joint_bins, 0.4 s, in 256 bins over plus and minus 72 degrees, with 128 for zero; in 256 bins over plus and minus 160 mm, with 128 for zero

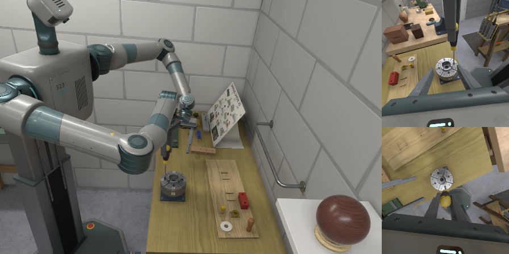R joints 79 -5 -89 98 -101 94 115, 449 168 254, 0 0 -100, -21 -98 0, 31. L joints 75 77 -110 115 -45 28 -84, 468 277 197, 17 -77 -61, -98 -22 0, 75. Torso joints 916. Camera 843 -751 1043, -25 80 -54, 93 35 8

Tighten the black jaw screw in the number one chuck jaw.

134 128 122 127 133 120 44 42 128 128 128 128 128 128 128 149 127
